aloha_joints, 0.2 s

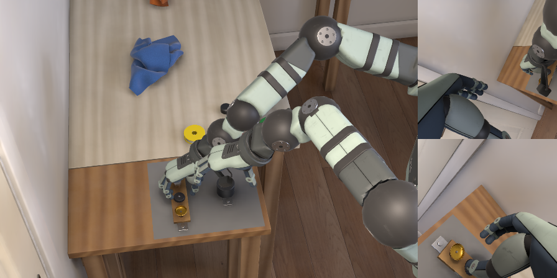R joints 112 0 50 76 37 3 -27, 608 26 91, 0 0 -100, 95 32 0, 37, tips 13 15 105, 20 63 106, 5 64 105, -9 34 56. L joints 157 26 53 114 59 -16 -7, 478 129 319, 0 0 -100, -100 0 0, 81, tips 13 10 103, 18 -89 104, 3 -89 105, -11 -90 102. Torso joints 714. Base. Camera 309 871 1327, 17 -63 -76, -97 -24 -2
[2.739, 0.451, 0.930, 1.984, 1.031, -0.275, -0.115, 1.00, 0.013, 0.010, 0.103, 0.018, -0.089, 0.104, 0.003, -0.089, 0.105, -0.011, -0.090, 0.102, 1.955, 0.005, 0.877, 1.325, 0.653, 0.045, -0.469, 0.45, 0.013, 0.015, 0.105, 0.020, 0.063, 0.106, 0.005, 0.064, 0.105, -0.009, 0.034, 0.056, 0.714, 0.000, 0.000, 0.000]

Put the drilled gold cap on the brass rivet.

[2.739, 0.451, 0.930, 1.984, 1.031, -0.275, -0.115, 1.00, 0.013, 0.010, 0.103, 0.018, -0.089, 0.104, 0.003, -0.089, 0.105, -0.011, -0.090, 0.102, 1.909, -0.020, 0.855, 1.274, 0.608, 0.040, -0.509, 0.46, 0.013, 0.014, 0.105, 0.020, 0.064, 0.106, 0.005, 0.064, 0.105, -0.009, 0.034, 0.055, 0.714, 0.000, 0.000, 0.000]
